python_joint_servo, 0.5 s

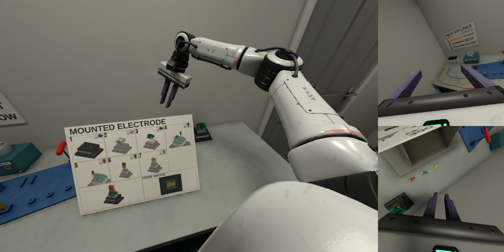R joints 118 49 -108 66 -69 77 -98, 623 -347 1132, 35 21 -91, 84 35 40, 23. L joints 9 73 59 129 -111 94 7, 398 490 1340, 94 21 -26, 11 -93 -34, 128. Torso joints 387. Base. Head -42 34. Camera 136 -60 1375, 62 -55 -56, -67 -74 0
right.servo_j([2.057, 0.856, -1.879, 1.157, -1.202, 1.352, -1.703])
right.gripper.move(0.023)
left.servo_j([0.154, 1.278, 1.037, 2.256, -1.931, 1.640, 0.118])
left.gripper.move(0.128)
torso.move(0.387)
base.move(0.000, 0.000, 0.000)
head.move(-0.732, 0.593)

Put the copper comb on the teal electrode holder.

right.servo_j([2.069, 0.760, -1.867, 1.152, -1.163, 1.163, -1.308])
left.servo_j([0.154, 1.276, 1.038, 2.257, -1.932, 1.640, 0.118])
head.move(-0.730, 0.593)
